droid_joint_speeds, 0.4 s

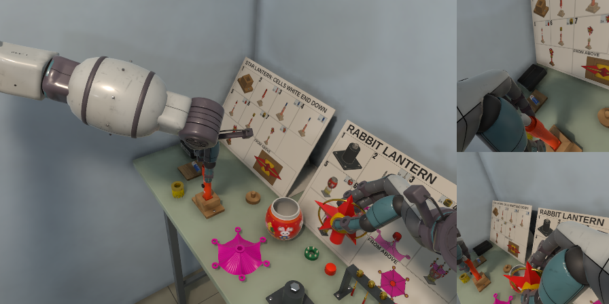R joints 37 61 -26 110 82 -47 39, 661 -254 273, -2 71 -71, 100 3 0, 28, tips 22 32 153, 30 80 154, 6 80 154. L joints 97 30 -106 92 48 -84 111, 769 122 143, -1 1 -100, -77 -64 0, 23, tips 22 -27 153, 23 -87 154, 9 -53 87. Torso joints 546. Base. Camera 156 -290 770, 69 39 -61, 49 -87 0

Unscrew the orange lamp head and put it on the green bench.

[0.00, 0.00, 0.00, 0.00, 0.00, 0.00, 0.00, 0.89, 0.000, 0.000, 0.000, 0.000, 0.000, 0.000, 0.000, 0.000, 0.000, 0.11, 0.32, -0.16, 0.14, 0.00, 1.22, -1.46, 0.82, 0.000, 0.000, 0.000, 0.000, 0.000, 0.000, -0.002, 0.000, 0.007, 0.000, 0.000, 0.000, 0.000]
